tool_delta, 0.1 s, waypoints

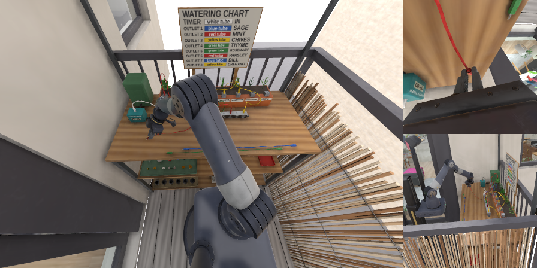R -288 624 435, -51 83 -21, 38 -1 -93, 12. Base. Camera 697, 0 81 58, 100 0 0

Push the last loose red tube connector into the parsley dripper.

R507500477500499500488 B500500500
